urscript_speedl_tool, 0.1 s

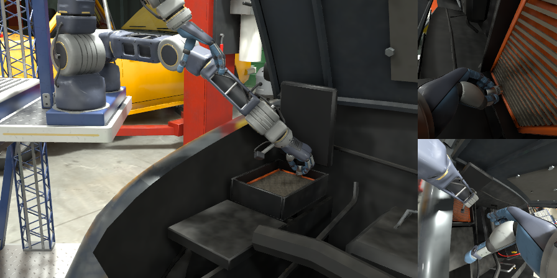R -17 140 1037, 0 100 0, 100 0 4, 81, tips 13 -10 103, 18 89 104, 3 90 105, -11 90 102. L 285 448 1176, 20 82 54, -91 -4 40, 13, tips 13 -27 104, 20 -54 105, 5 -51 105, -8 -34 51. Camera 1182, 1 29 96, 100 -3 0

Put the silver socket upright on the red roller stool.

speedl(in_tool([0.000, 0.000, 0.000, 0.00, 0.00, 0.00]), a=5) # right
rq_move(0) # right
set_thumb([0.000, 0.000, 0.000]) # right
set_index([0.000, 0.000, 0.000]) # right
set_middle([0.000, 0.000, 0.000]) # right
set_ring([0.000, 0.000, 0.000]) # right
speedl(in_tool([-0.007, -0.003, -0.018, 0.00, 0.00, 0.00]), a=5) # left
rq_move(255) # left
set_thumb([0.000, 0.000, 0.000]) # left
set_index([0.000, 0.000, 0.000]) # left
set_middle([0.000, 0.000, 0.000]) # left
set_ring([0.000, 0.000, 0.000]) # left
